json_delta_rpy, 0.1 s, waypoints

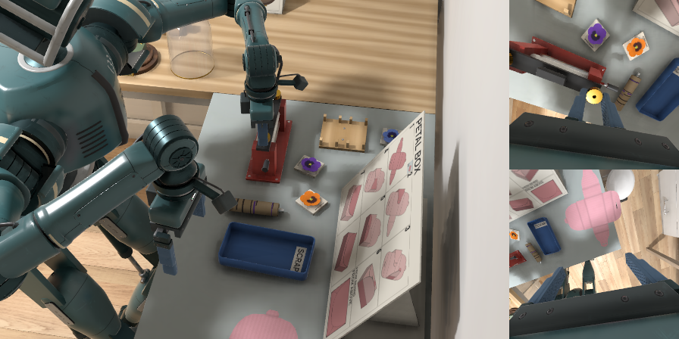R 407 -273 367, 0 0 -100, 0 -100 0, 110. L 376 212 131, 1 0 -100, 30 -95 0, 27. Base. Camera 765 -936 1305, -23 65 -73, 95 31 -3

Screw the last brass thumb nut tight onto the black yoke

{"right": {"position": {"x": -0.4, "y": 0.2, "z": 0.1}}, "left": {"position": {"x": 0.1, "y": -0.4, "z": -8.3}, "rotation": {"roll": -0.1, "pitch": 0.0, "yaw": -1.0}, "grip": 0.20}, "base": {"forward": 0.2, "left": -0.2, "turn_left": 0.0}}
